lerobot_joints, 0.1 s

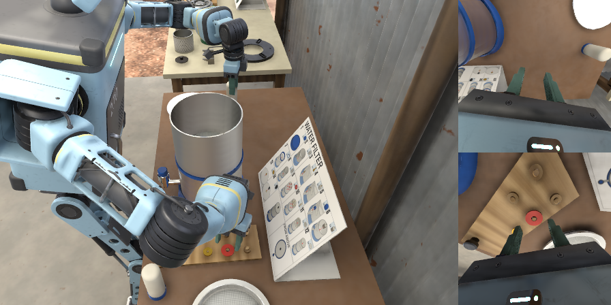R joints 83 41 -112 100 -112 69 6, 374 -249 62, -8 -14 -99, 88 -47 -1, 53. L joints 75 50 -66 112 74 -99 43, 425 247 270, 0 1 -100, 25 97 1, 39. Torso joints 496. Base. Camera 355 -800 962, 3 72 -69, 100 -6 -1
{"right_j1.pos": 82.8, "right_j2.pos": 40.9, "right_j3.pos": -112.2, "right_j4.pos": 99.7, "right_j5.pos": -112.4, "right_j6.pos": 68.7, "right_j7.pos": 6.0, "right_grip.pos": 48, "left_j1.pos": 75.1, "left_j2.pos": 49.6, "left_j3.pos": -65.8, "left_j4.pos": 112.5, "left_j5.pos": 74.2, "left_j6.pos": -99.2, "left_j7.pos": 43.2, "left_grip.pos": 36, "t1.pos": 496.0, "forward.pos": 0.0, "left.pos": 0.0, "turn_left.pos": 0.0}

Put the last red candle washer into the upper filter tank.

{"right_j1.pos": 80.7, "right_j2.pos": 39.6, "right_j3.pos": -112.4, "right_j4.pos": 96.7, "right_j5.pos": -113.4, "right_j6.pos": 66.9, "right_j7.pos": 5.4, "right_grip.pos": 48, "left_j1.pos": 75.2, "left_j2.pos": 49.6, "left_j3.pos": -65.8, "left_j4.pos": 112.5, "left_j5.pos": 74.2, "left_j6.pos": -99.2, "left_j7.pos": 43.2, "left_grip.pos": 36, "t1.pos": 495.9, "forward.pos": 0.0, "left.pos": 0.0, "turn_left.pos": 0.0}
